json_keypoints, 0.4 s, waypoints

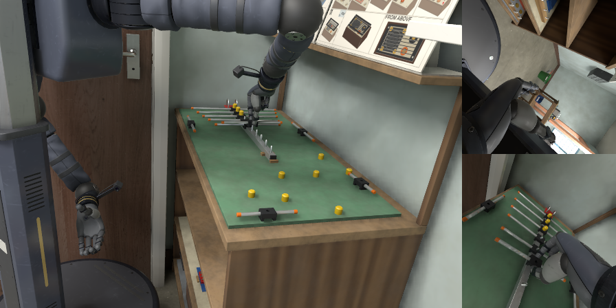R 502 -276 864, 1 0 -100, 66 75 1, 9, tips 16 29 124, 16 60 125, 7 45 63, -10 42 56, -22 42 51. L 0 -103 621, -67 -57 48, 5 61 79, 96, tips 15 12 123, 21 -106 124, 4 -106 125, -13 -107 122, -28 -104 102. Base. Camera -488 -865 1217, 77 51 -38, 58 -81 9
{"right": {"points": [501.1, -276.3, 984.3, 493.0, -287.0, 864.2, 511.9, -265.3, 864.4], "thumb": [15.7, 28.6, 124.1], "index": [16.4, 60.0, 125.5], "middle": [6.8, 44.7, 62.8], "ring": [-10.0, 42.3, 56.3], "little": [-21.9, 41.7, 51.1]}, "left": {"points": [80.0, -35.0, 563.4, 2.5, -67.6, 666.8, -3.0, -138.7, 575.2], "thumb": [15.0, 12.0, 123.1], "index": [21.1, -105.7, 124.2], "middle": [4.0, -106.2, 125.3], "ring": [-12.6, -106.9, 121.5], "little": [-28.1, -104.4, 102.2]}, "base": [0.0, 0.0, 0.000]}

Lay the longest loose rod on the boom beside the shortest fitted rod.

{"right": {"points": [501.4, -277.5, 975.2, 496.3, -284.9, 855.1, 509.5, -269.8, 855.3], "thumb": [17.9, 45.7, 119.0], "index": [18.6, 44.1, 119.5], "middle": [6.8, 44.7, 62.7], "ring": [-10.5, 41.8, 56.7], "little": [-21.2, 40.7, 51.8]}, "left": {"points": [80.7, -34.8, 563.5, 3.2, -67.4, 667.0, -2.3, -138.4, 575.4]}, "base": [-0.8, 0.0, 0.000]}
